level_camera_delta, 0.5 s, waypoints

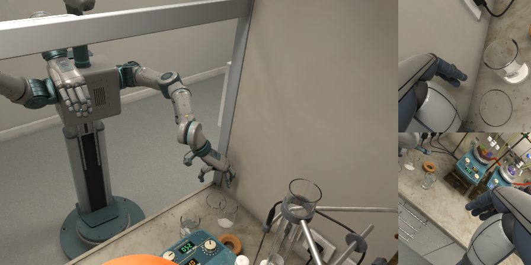R -312 496 782, 0 100 0, 71 0 -71, 93, tips 15 -10 122, 21 103 119, 4 105 123, -13 105 119, -28 101 98. L 125 779 780, 1 100 7, -99 1 13, 81, tips 15 1 122, 24 -95 122, 6 -95 123, -8 -31 78, -18 -32 70. Camera 1784, 5 59 81, 100 -8 0

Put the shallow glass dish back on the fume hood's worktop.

R500500500 L476462512500500500501t500500500i500500500m500500500r500500500l500500501
